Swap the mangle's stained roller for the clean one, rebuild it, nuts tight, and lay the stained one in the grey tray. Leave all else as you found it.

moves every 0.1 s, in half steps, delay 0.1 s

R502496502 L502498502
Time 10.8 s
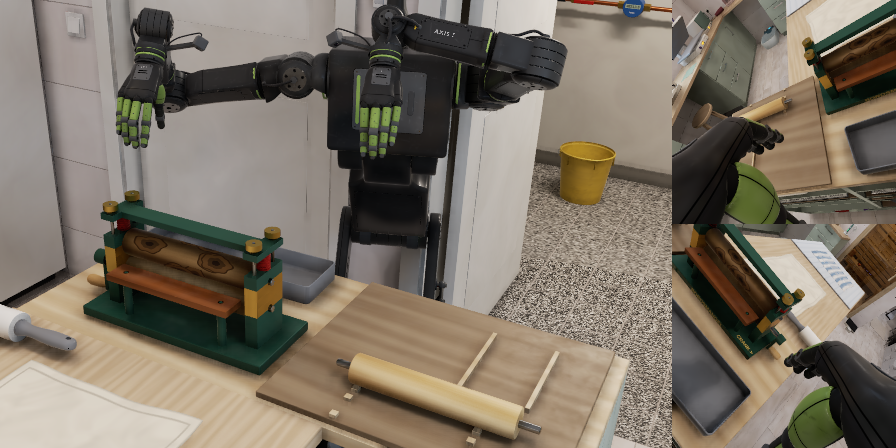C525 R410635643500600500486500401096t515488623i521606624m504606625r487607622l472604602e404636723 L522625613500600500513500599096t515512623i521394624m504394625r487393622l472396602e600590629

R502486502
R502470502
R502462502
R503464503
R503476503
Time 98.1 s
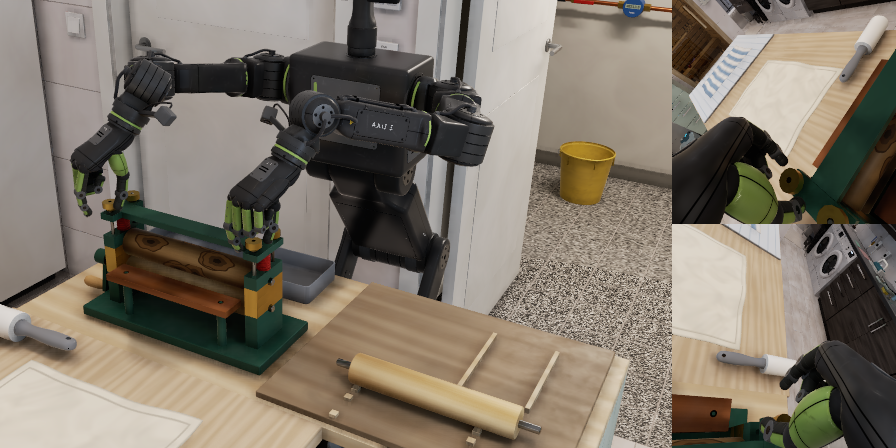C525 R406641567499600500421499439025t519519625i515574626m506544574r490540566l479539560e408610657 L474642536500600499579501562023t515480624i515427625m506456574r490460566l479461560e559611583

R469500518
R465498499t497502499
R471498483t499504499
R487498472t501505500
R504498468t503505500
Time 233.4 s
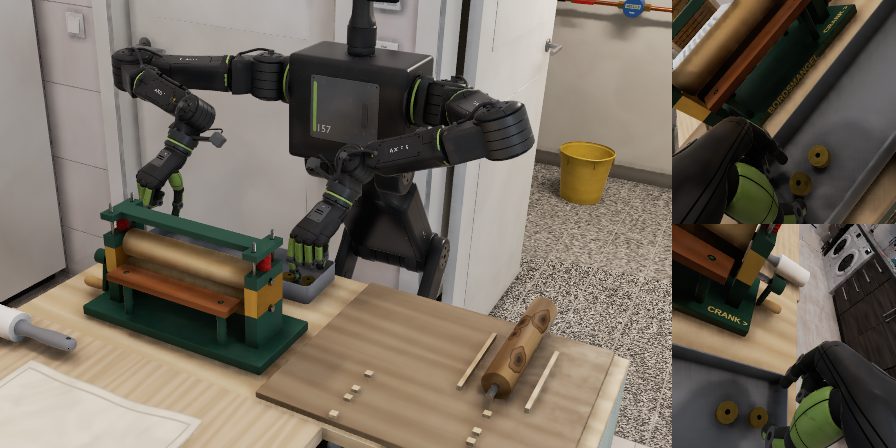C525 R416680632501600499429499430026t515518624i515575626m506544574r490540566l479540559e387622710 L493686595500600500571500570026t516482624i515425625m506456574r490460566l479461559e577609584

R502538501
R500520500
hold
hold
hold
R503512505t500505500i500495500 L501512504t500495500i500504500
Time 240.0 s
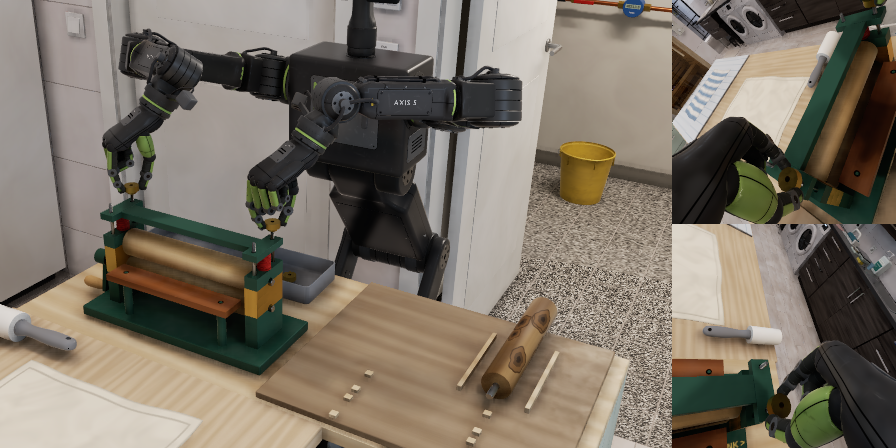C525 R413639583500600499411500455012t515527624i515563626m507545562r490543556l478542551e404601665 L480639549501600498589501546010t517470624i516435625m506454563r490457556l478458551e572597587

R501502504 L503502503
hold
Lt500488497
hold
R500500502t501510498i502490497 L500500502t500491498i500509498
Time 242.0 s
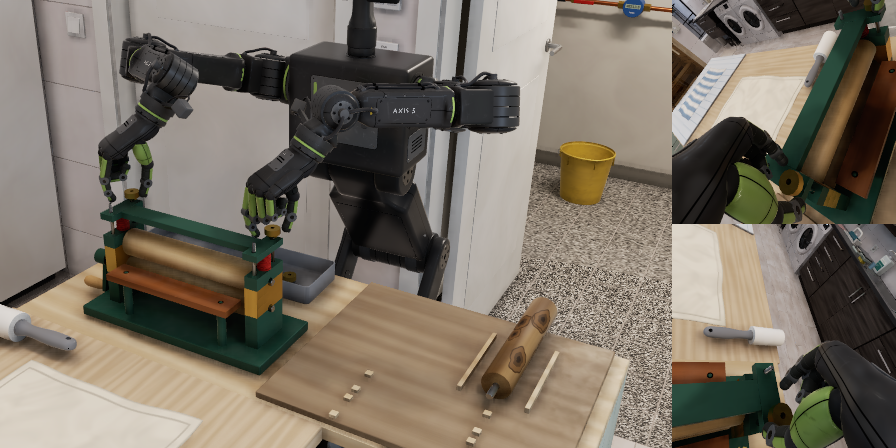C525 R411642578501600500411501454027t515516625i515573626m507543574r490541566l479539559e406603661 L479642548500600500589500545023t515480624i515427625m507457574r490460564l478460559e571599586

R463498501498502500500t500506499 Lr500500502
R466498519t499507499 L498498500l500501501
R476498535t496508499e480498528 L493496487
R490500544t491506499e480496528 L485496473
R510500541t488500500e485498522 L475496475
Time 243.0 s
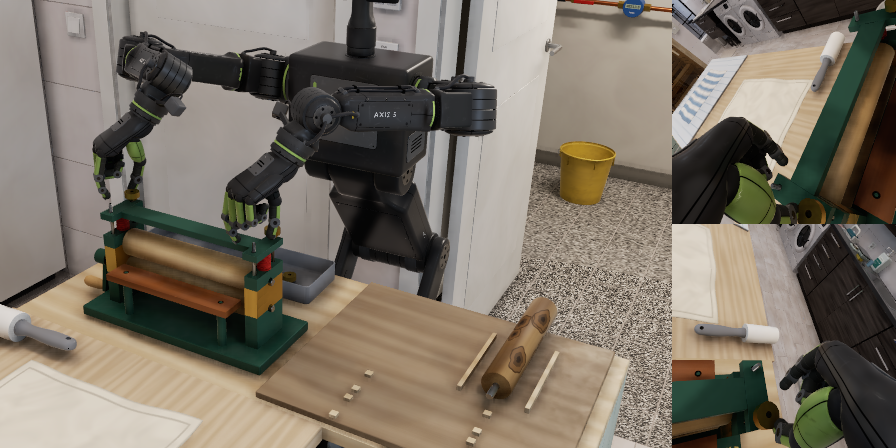C525 R411642582501600499411500455023t504520624i515573626m507543574r490541566l479539559e404603664 L471642543500600500589500545021t507478624i515427625m507457574r490460566l479461560e561599586

R489498472t510497501 L516500537t512502501e525492502
R473498482t510504501 L531502525500498500500t508507501e535496501
R467498498t508509500 L538502505t504509501e533502500
R467500515t504514499 L536500487t499510501e525504500
R474500529t499516499 L520498474t496507501
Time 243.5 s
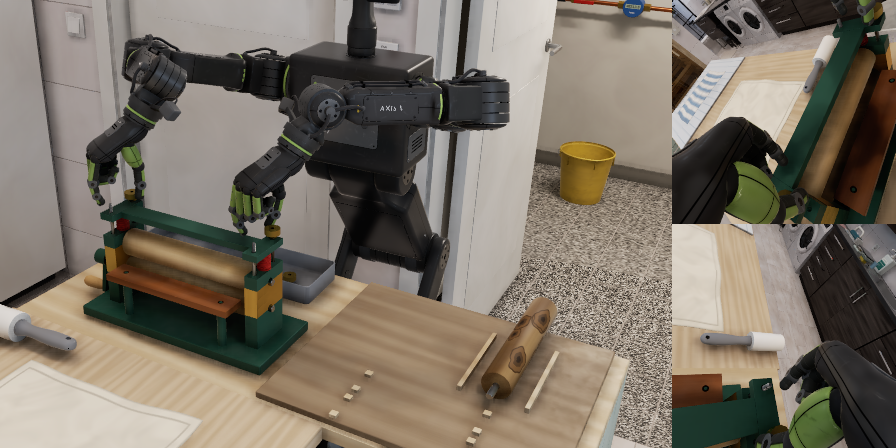C525 R407642577501600499411501455036t521508625i515573626m507543574r490541566l479539559e405603663 L477642549500600500589500546020t524477624i515427625m507457574r490460566l479461560e569598586

R489500540t494515499 L502498468t493505501
R503500538t491514499 L481498474t492501500
R514500534t486511499 L468498485t494497500
R521500519t483506499 L462496505t496496500
R524500506t480500500 L466494523t499495500
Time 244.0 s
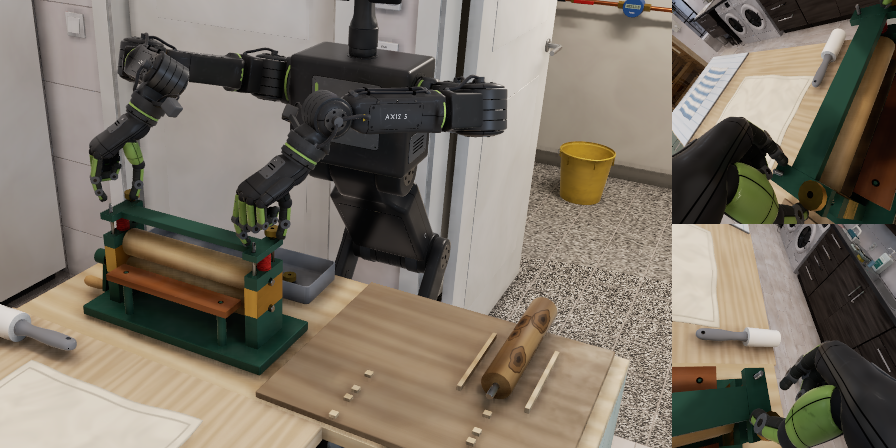C525 R409642582501600498410500456015t532528623i515573626m507543574r490541566l479539559e403603666 L474642541500600501589500546028t513485625i515427625m507457574r490460566l479461560e562600586

R516498490t479496501 L481494538t502494500
R500496482t479496500e519496477 L497496544t507495500
R481498482t481497499e514498482 L514496540t511501501
R467498490t484499498 L532500529t511508502
R460500504 L539502507t507512502
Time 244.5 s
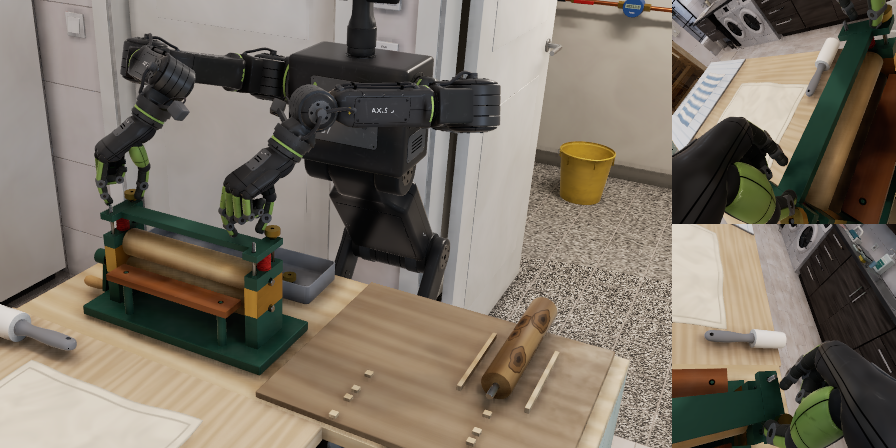C525 R410642577501600499411501455027t514517625i515573626m507543574r490541566l479539559e406603661 L472641549499600500589501545011t515468622i515427625m507457574r490460566l479461560e566598586

R460500520t487508497 L536502487t501515502
R468502537t486509497 L520502474t496513501
R479502547t482511497 L502500468t493508500
R493502547t478511497 L480498476t494501500
R507502544 L467494490t496496500e461502499
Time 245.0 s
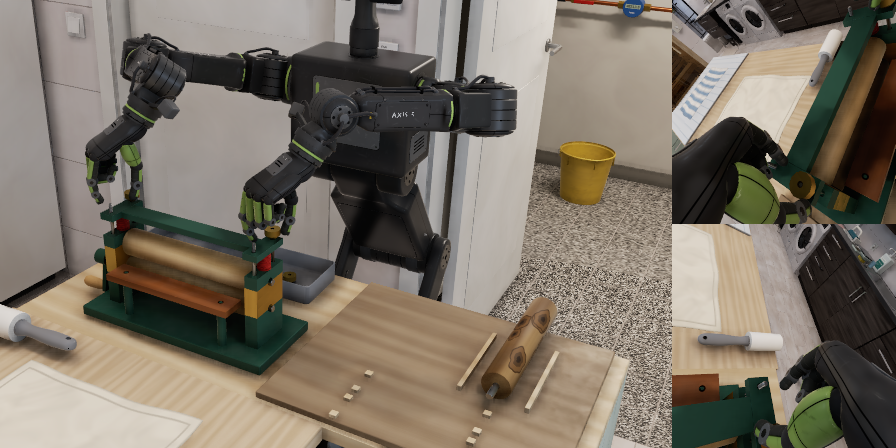C525 R408642579501600498410500456023t526520624i515573626m507543574r490541566l479539559e403603665 L478643542500600501589500546028t518485624i515427625m507457574r490460566l479461560e566600585

R516504531t471504497 L463492509t498494500e463498501
R516502517t470499498 L469492524t500493500e476498502
R508500498t470497497 L482494537t503494500
R491500482t481504496 L495496545t507497500
R481500474t494504498 L513500536t510504501
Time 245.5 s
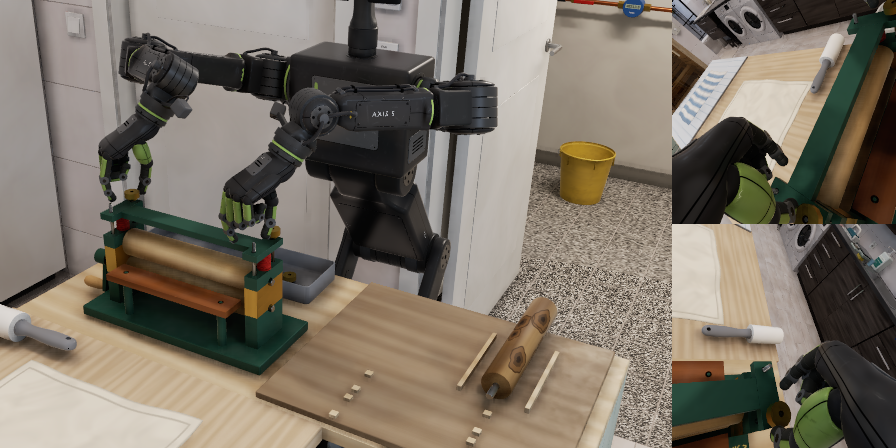C525 R412642581501600499410501456024t498519622i515573626m507543574r490541566l479539559e405603663 L470641546500600500589500545016t510473623i515427625m507457574r490460566l479461560e562598586

R470498479t500507499 L533504516t507506501
R467498492t508510501 L539502498t501504500
R471500507t515511502e488498517 L533500485t499504500
R485502522t516507503 L520500472t496503500
R501498535t516498503 L506498466t493501500
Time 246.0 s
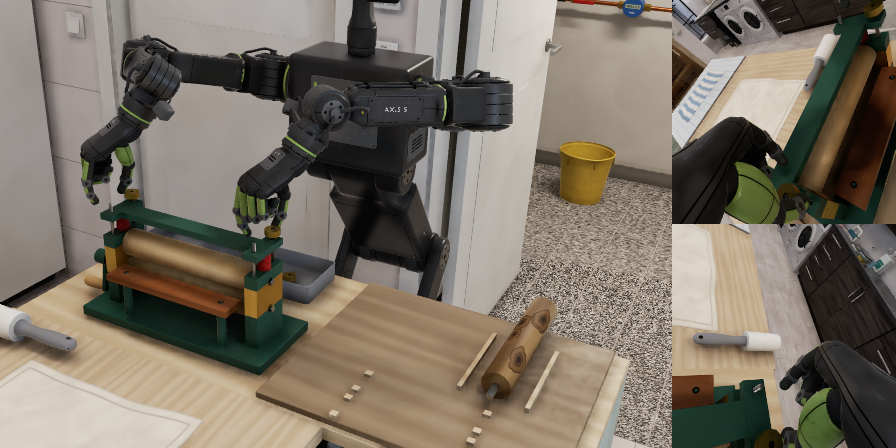C525 R404643579501600499411501455018t501525622i515573626m507543574r490541566l479539559e404604665 L477642548500600500589500545024t521481624i515427625m507457574r490460566l479461560e569599586

R516496531t512495502 L486498470t493497500
R530496521t509493502 L471498483t494494500
R543498508t507493501 L463498501t497492500e459498500
R549498496t508493501 L465498517t501491499e470492503
R535496493t509495501 L481496532t506491500
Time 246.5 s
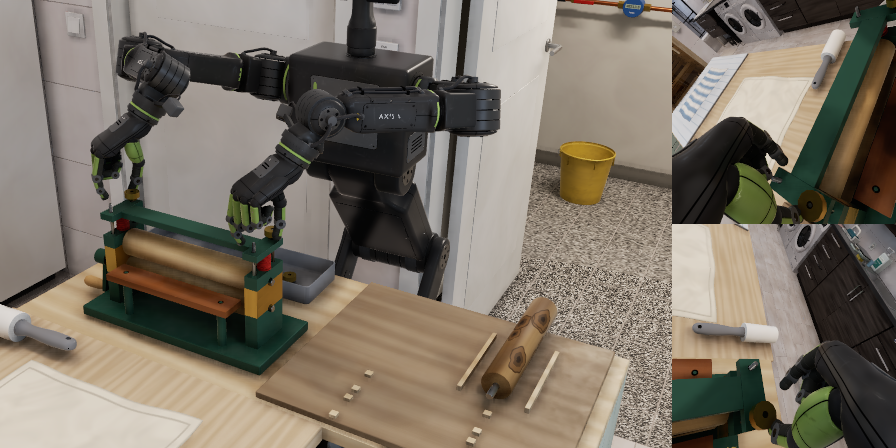C525 R410643584501600499411500455023t512520624i515573626m507543574r490541566l479539559e403603666 L472642542500600500589500546026t507483624i515427625m507457574r490460566l479461560e561599586

Rt504499500 L498498540t509495500
Rt498501500 L516498539t510501501
Rt497502500 L531500532t509507502
R503498503t497502500 L544502512t506512502
L550500496t502515502
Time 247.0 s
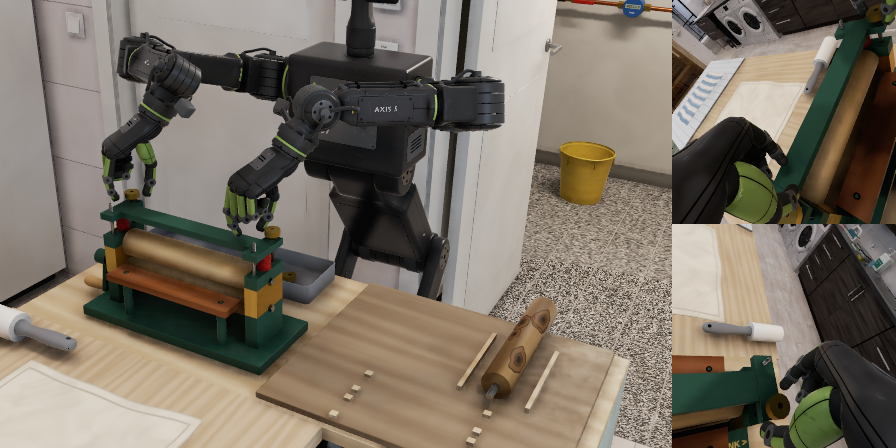C525 R413642584501600499411500455024t516519625i515573626m507543574r490541566l479539559e404603665 L474642550500600500589500545012t519469623i515427625m507457574r490460566l479461560e569598586

L537500491t498513501
Lt496508501
Lt496500500
Lt496497500
hold
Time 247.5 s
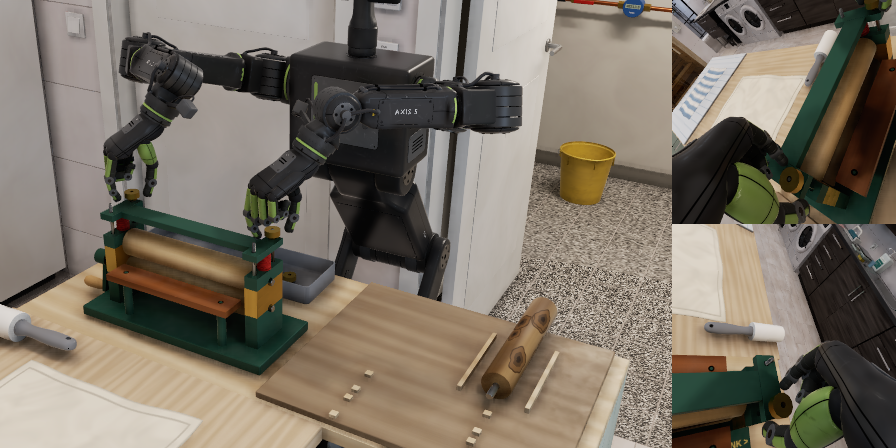C525 R414643583501600499411500455023t515520625i515573626m507543574r490541566l479539559e404603665 L480642548500600500589500546025t517483625i515427625m507457574r490460566l479461560e572599586

R501496504
R501494504
L501496504
hold
hold
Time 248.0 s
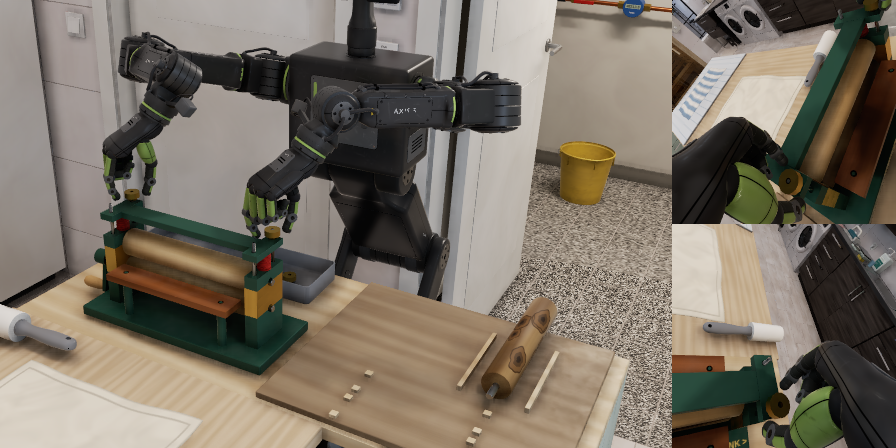C525 R413642583501600499411500455023t515520625i515573626m507543574r490541566l479539559e404603665 L480642549500600500589500546023t515480624i515427625m507457574r490460566l479461560e572598586

L500498502
hold
R496498493
R487496474 L498498500
R479496466 L496498499
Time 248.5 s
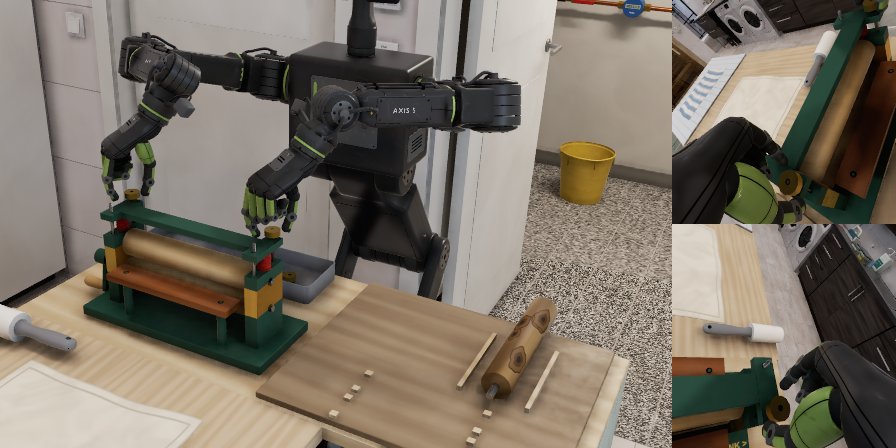C525 R412642581501600499411501455025t515518625i515573626m507543574r490541566l479539559e405603663 L479642549500600500589500546023t515480624i515427625m507457574r490460566l479461560e572599586

R471496474
R465498490t500505499
R461498510t498507499
R469498526t496508499 L495498495
R483498539t491508499e480498528 L489496480500500500500
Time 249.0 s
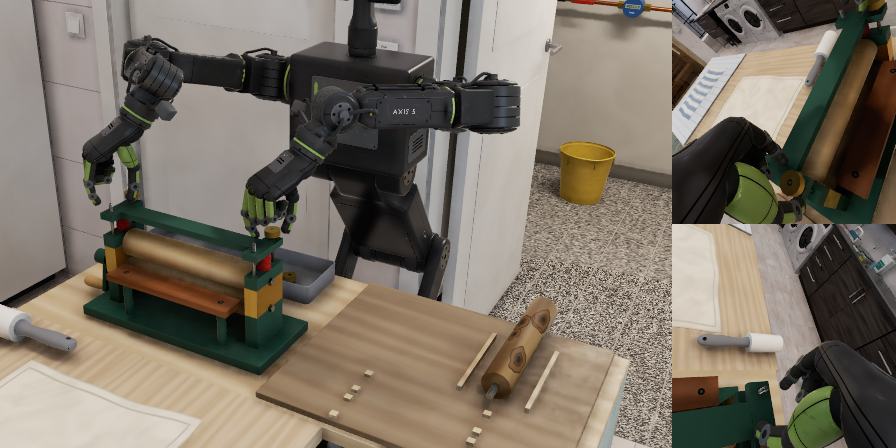C525 R406642577501600499411500455023t525520624i515573626m507543574r490541566l479539559e404604663 L479642547500600500589500546023t515480624i515427625m507457574r490460566l479461560e571599586

R498500544e482494527 L481496474
R520498538t486496500 L472496480
R536500520t490491501 L466496494t501494499
R539500499t495488502 L463498509t503491499
R530500480t500488502 L471498524t507490500e476490504
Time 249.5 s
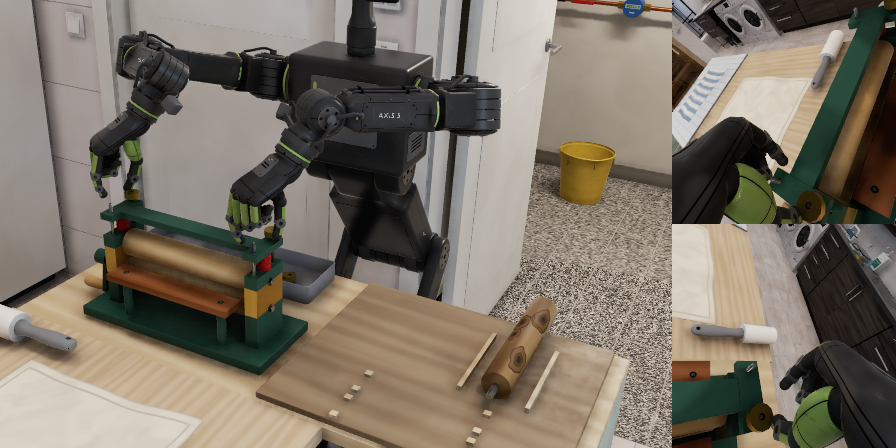C525 R409642584500600499410500456017t506526623i515573626m507543574r490541566l479539559e403603666 L473642542500600500589500545026t507483624i515427625m507457574r490460566l479461560e562600585

R517500469t505490502 L484498537t511492500
R497500470t509495501 L502498543t515496501
R478498479t511502501 L523500535t513504501
R469498491t510508501 L539500517t507506501
R464498505t507514500 L546500501t499506501
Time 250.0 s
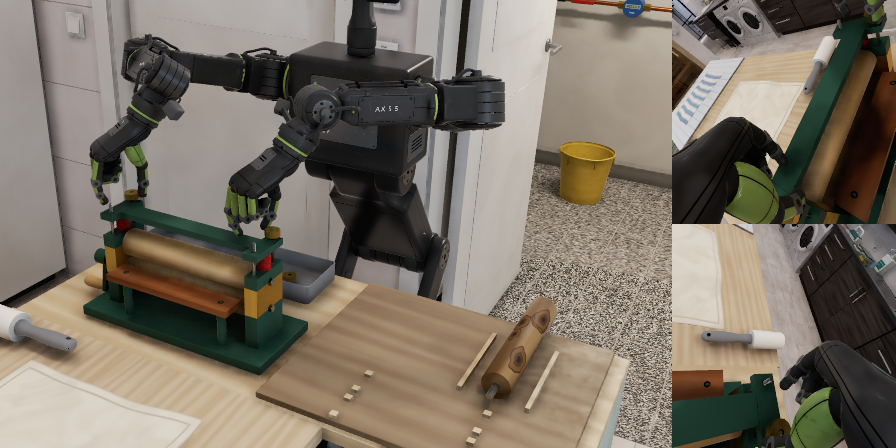C525 R408642577501600500411501455038t516506625i515573626m507543574r490541566l479539559e406603662 L475642550500600500589500545018t521475624i515427625m507457574r490460566l479461560e568598586

R468500520t502518499 L535500493t496505501
R478500534t496519499 L516498498t494503500
R494500541t493516499
R510500541t487514499e488494519
R520500530t482511499 Lt499500500
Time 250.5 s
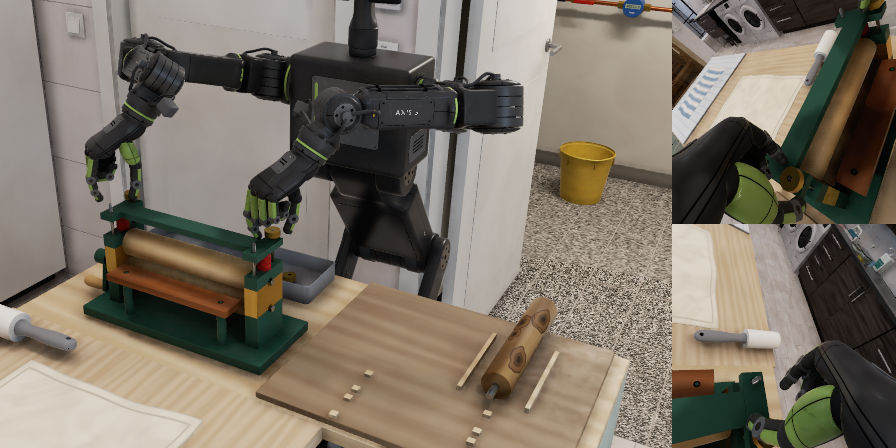C525 R408642582501600498410500455021t534522624i515573626m507543574r490541566l479539559e402603666 L480642548500600501589500546023t516480624i515427625m507457574r490460566l479461560e572598586

R523500511t477508499
R517502496t474502499
R504502483t476499499
R484500479t479500498
R469500483t484501498
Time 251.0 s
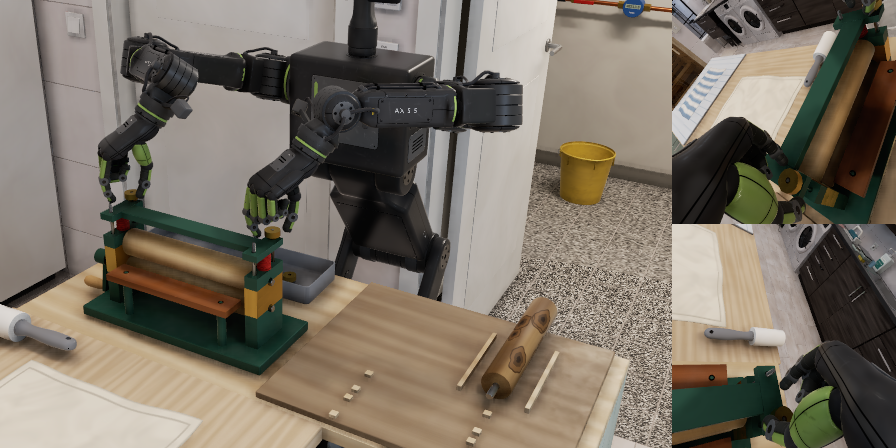C525 R412642578501600499411501455023t514521624i515573626m507543574r490541566l479539559e406603662 L480642549500600501589500545023t515480624i515427625m507457574r490460566l479461560e572598586

R458500496t487504498
R453502512
R460502531t489508498
R472502546t485510497
R492504551
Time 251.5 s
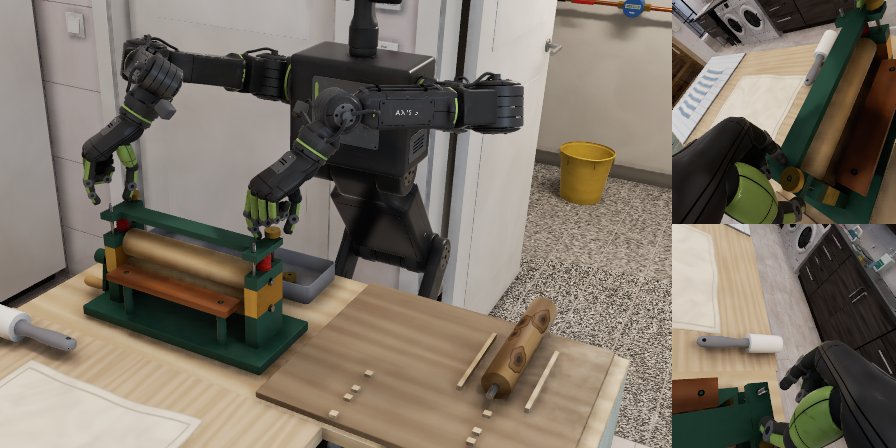C525 R404642579501600499410500456015t510528623i515573626m507543574r490541566l479539559e403604665 L480643548500600501589500545023t515480624i515427625m507457574r490460566l479461560e572598586

R522500538t492497499e492492516
R541496516t508494502e505490497
R549496496t512494503
R541500490t511495502
R519500495
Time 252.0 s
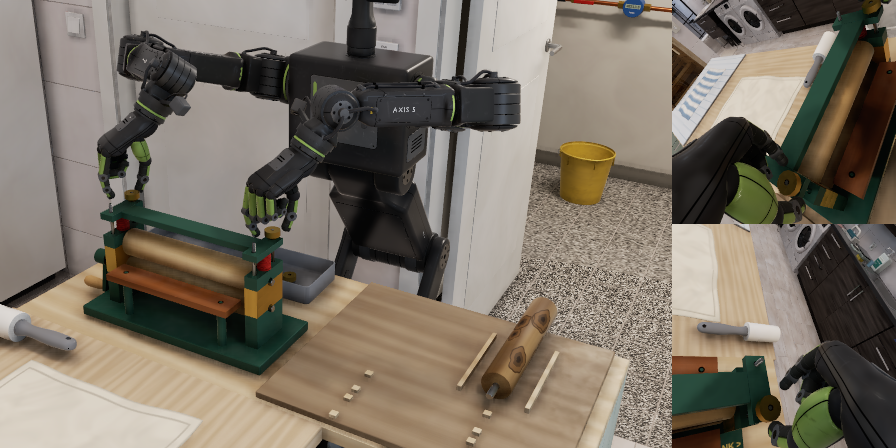C525 R413642583501600499411500455022t513521624i515573626m507543574r490541566l479539559e403602665 L480642549500600501589500546023t515480624i515427625m507457574r490460566l479461560e572598586

hold
hold
hold
R492496484
R483496465
